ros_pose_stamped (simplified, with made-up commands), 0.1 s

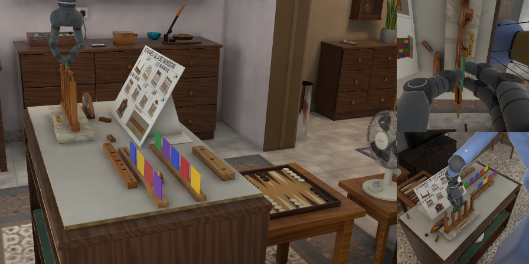R 560 9 261, -7 -1 -100, -100 -3 7, 0, tips 0 -11 177, 15 10 178, -15 10 178. Base. Camera 349 -1748 610, 36 87 -34, 93 -37 4
pose: {position: {x: 0.5602, y: 0.0090, z: 0.2606}, orientation: {x: 0.718, y: -0.695, z: -0.021, w: 0.025}}
gripper: {position: 0.0000}
thumb: {thumb_x: 0.0000, thumb_y: -0.0110, thumb_z: 0.1766}
index: {index_x: 0.0152, index_y: 0.0103, index_z: 0.1779}
middle: {middle_x: -0.0152, middle_y: 0.0097, middle_z: 0.1784}
base: {forward: 0.0000, left: 0.0000, turn_left: 0.000}

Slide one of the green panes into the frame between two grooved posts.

pose: {position: {x: 0.5593, y: 0.0088, z: 0.2381}, orientation: {x: 0.718, y: -0.695, z: -0.022, w: 0.024}}
thumb: {thumb_x: 0.0000, thumb_y: -0.0034, thumb_z: 0.1737}
index: {index_x: 0.0152, index_y: 0.0036, index_z: 0.1751}
middle: {middle_x: -0.0152, middle_y: 0.0043, middle_z: 0.1763}
